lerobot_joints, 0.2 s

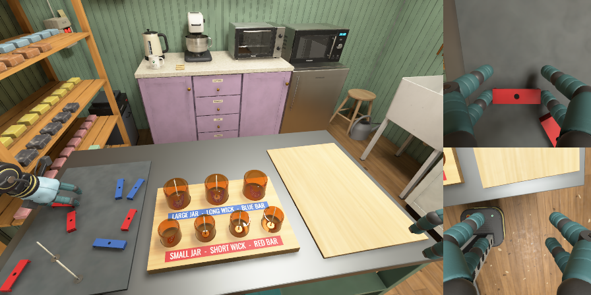R joints 80 118 -51 140 -70 94 -61, 283 -380 233, 20 -1 -98, -4 -100 0, 76, tips 19 -46 131, 19 46 131, -19 46 131, -19 -47 131. L joints 105 74 -125 86 -89 44 -80, 555 469 32, 44 -2 -90, -4 -100 0, 56, tips 19 36 131, 19 -36 131, -19 -39 131, -19 38 131. Torso joints 715. Base. Camera 138 -3 547, 78 -3 -62, -4 -100 0
{"right_j1.pos": 79.8, "right_j2.pos": 118.0, "right_j3.pos": -51.4, "right_j4.pos": 140.1, "right_j5.pos": -69.5, "right_j6.pos": 94.2, "right_j7.pos": -61.5, "right_grip.pos": 68, "right_thumb_x.pos": 18.5, "right_thumb_y.pos": -46.1, "right_thumb_z.pos": 131.4, "right_index_x.pos": 18.6, "right_index_y.pos": 46.4, "right_index_z.pos": 131.3, "right_middle_x.pos": -18.6, "right_middle_y.pos": 46.0, "right_middle_z.pos": 131.3, "right_ring_x.pos": -18.6, "right_ring_y.pos": -46.6, "right_ring_z.pos": 131.2, "left_j1.pos": 104.6, "left_j2.pos": 73.6, "left_j3.pos": -124.6, "left_j4.pos": 85.6, "left_j5.pos": -88.8, "left_j6.pos": 44.1, "left_j7.pos": -80.0, "left_grip.pos": 50, "left_thumb_x.pos": 18.6, "left_thumb_y.pos": 36.0, "left_thumb_z.pos": 130.9, "left_index_x.pos": 18.6, "left_index_y.pos": -36.3, "left_index_z.pos": 131.1, "left_middle_x.pos": -18.6, "left_middle_y.pos": -39.4, "left_middle_z.pos": 131.2, "left_ring_x.pos": -18.6, "left_ring_y.pos": 38.4, "left_ring_z.pos": 131.0, "t1.pos": 714.9, "forward.pos": 0.0, "left.pos": 0.0, "turn_left.pos": 0.0}

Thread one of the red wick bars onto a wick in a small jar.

{"right_j1.pos": 79.8, "right_j2.pos": 118.0, "right_j3.pos": -51.4, "right_j4.pos": 140.1, "right_j5.pos": -69.5, "right_j6.pos": 94.2, "right_j7.pos": -61.4, "right_grip.pos": 69, "right_thumb_x.pos": 18.3, "right_thumb_y.pos": -46.2, "right_thumb_z.pos": 131.7, "right_index_x.pos": 18.6, "right_index_y.pos": 47.2, "right_index_z.pos": 131.2, "right_middle_x.pos": -18.6, "right_middle_y.pos": 46.7, "right_middle_z.pos": 131.2, "right_ring_x.pos": -18.6, "right_ring_y.pos": -46.5, "right_ring_z.pos": 131.2, "left_j1.pos": 105.3, "left_j2.pos": 74.0, "left_j3.pos": -124.4, "left_j4.pos": 86.1, "left_j5.pos": -89.0, "left_j6.pos": 45.0, "left_j7.pos": -79.8, "left_grip.pos": 18, "left_thumb_x.pos": 18.6, "left_thumb_y.pos": 26.8, "left_thumb_z.pos": 128.8, "left_index_x.pos": 18.6, "left_index_y.pos": -21.4, "left_index_z.pos": 127.5, "left_middle_x.pos": -18.6, "left_middle_y.pos": -22.2, "left_middle_z.pos": 127.6, "left_ring_x.pos": -18.6, "left_ring_y.pos": 21.7, "left_ring_z.pos": 127.4, "t1.pos": 714.9, "forward.pos": -0.2, "left.pos": 0.2, "turn_left.pos": 0.0}
